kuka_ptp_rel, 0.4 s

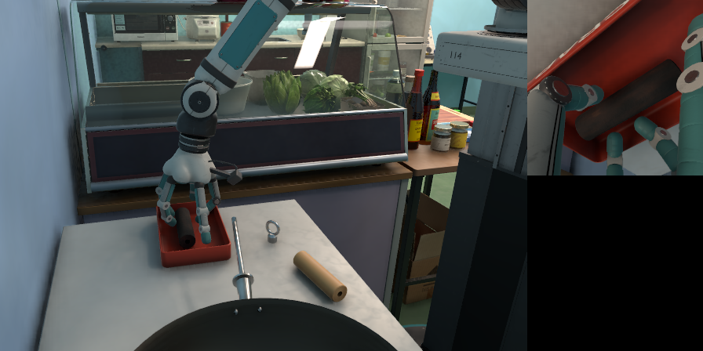R joints 23 72 71 3 27 -10, 678 -254 36, 17 -4 -98, 95 -26 17, 46, tips 0 -33 146, 101 -33 139, 18 24 146, -18 24 146, -98 -32 140. Torso joints 862. Base. Camera 965 550 480, -47 -79 -38, -86 50 2

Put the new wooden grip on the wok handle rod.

PTP_REL {A1 -1.75, A2 -11.80, A3 14.45, A4 -0.54, A5 -1.50, A6 0.15}
GRIP(49.4)
SET_index({index_x 3.7, index_y -1.9, index_z -4.3})
SET_middle({middle_x -0.2, middle_y 0.6, middle_z 1.0})
SET_ring({ring_x -0.3, ring_y 1.0, ring_z 1.0})
SET_little({little_x -9.9, little_y -3.4, little_z -6.9})
